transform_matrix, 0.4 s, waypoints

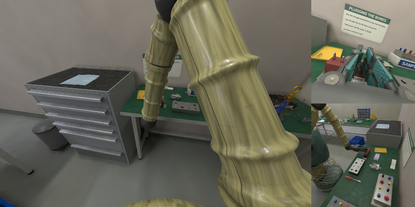R 752 -151 88, 93 -37 7, -37 -93 0, 10. Base. Camera 138 -18 466, 80 -17 -57, -21 -98 0
matrix: -0.063 -0.369 0.927 0.752 0.024 -0.929 -0.368 -0.151 0.998 -0.001 0.068 0.088; gripper: 0.010
base: 0.000 0.000 0.000

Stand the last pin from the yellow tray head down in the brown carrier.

matrix: 0.059 -0.437 0.898 0.762 -0.299 -0.866 -0.402 -0.140 0.952 -0.245 -0.182 0.130; gripper: 0.046
